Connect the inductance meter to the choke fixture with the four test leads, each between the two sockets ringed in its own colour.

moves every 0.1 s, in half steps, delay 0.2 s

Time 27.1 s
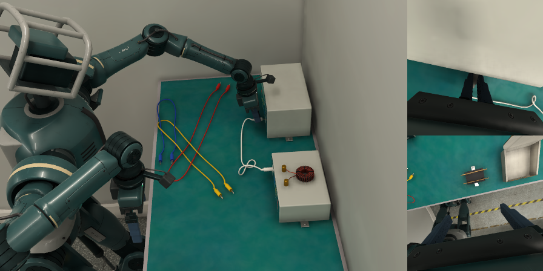C541 R446749465500600501502501400110e392708414 L525827638523597501502500400011e443746649

L530498502
L520498502
Re498500499 L508500503499500494500e498492503
L496500502500500497500
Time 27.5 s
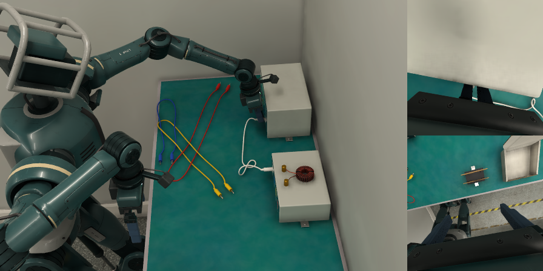C541 R445749465500600501502501400110e392708414 L527827638522598501502501400011e445747648

L494500501
hold
hold
L500498500
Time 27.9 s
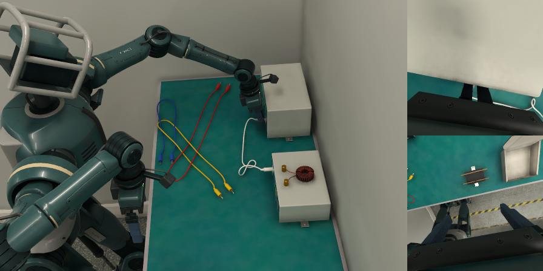C541 R446749465500600501502501400110e392708414 L527827638523597501502500400011e444745649

hold
hold
hold
L500500500
hold
hold
hold
L500500500500500500510
L500500500500500500506
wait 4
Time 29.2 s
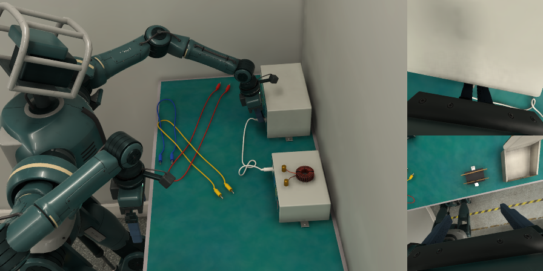C541 R446749465500600501502501400110e392708414 L527827638523597501502500400011e444746648

L500500500500500500509
L494484501
L486460500500500500508
L475444480500510500500
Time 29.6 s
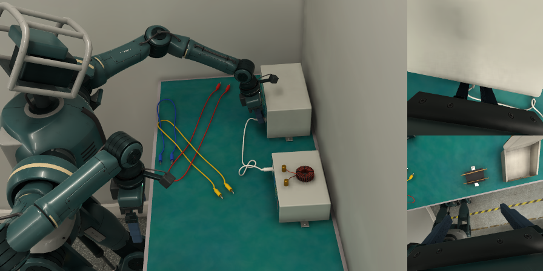C541 R446749465500600501502501400110e392708414 L526827638523597501502500400024e444746648

L462446446500522497500
L454462416500534497500
L455482397498542496500e485478511
L454496387498548496500
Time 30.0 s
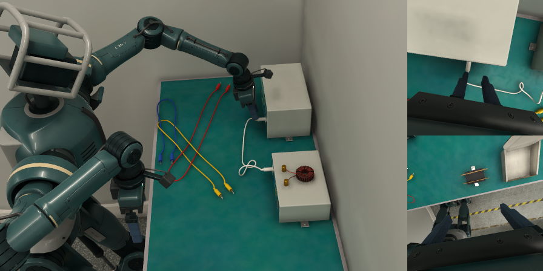C541 R446749465500600501502501400110e392708414 L520816631525597498491500400031e439740653

L454502385499548494500
L451506385498548496500
L453510386498548496500e515496486
L453514386498548496500
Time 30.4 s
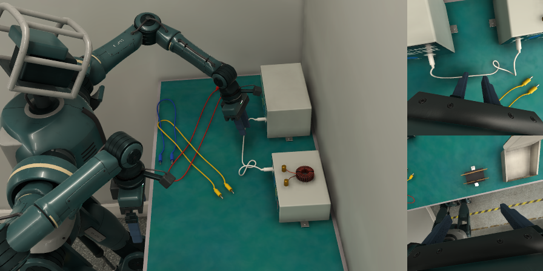C541 R446749465500600501502501400110e392708414 L509815605526596488455501411031e438737654

L453516386498548496500
L453522389497546498500
L455524393495544497500e534508462
L460522411497538498500e531506463
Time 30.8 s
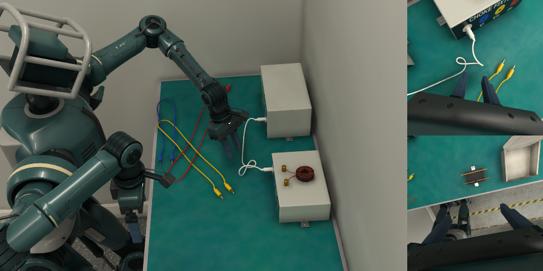C541 R446749465500600501502501400110e392708414 L501818585523595479430501428031e442737651

L470516435496528499500
L483508461497516500500
L494504484
L500502497500502500500
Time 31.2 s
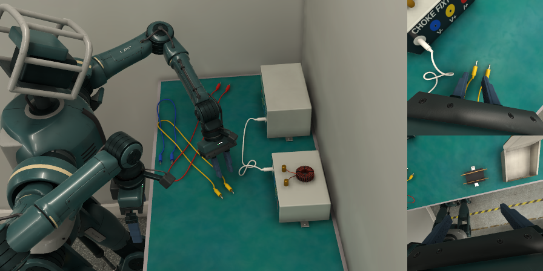C541 R446749465500600501502501400110e392709414 L493822568518594471415500447031e448739644

hold
hold
L504510501
L510528500
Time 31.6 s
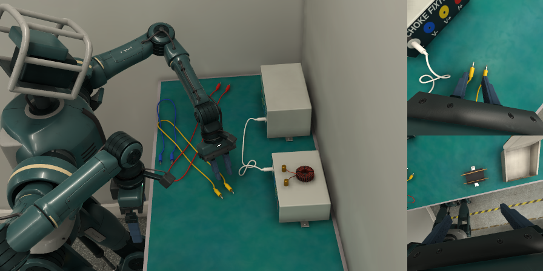C541 R446749465500600501502501400110e392708414 L493822567518594471414500449031e449740643

L512542501
L510546500
L507542500498498499500
L503536500
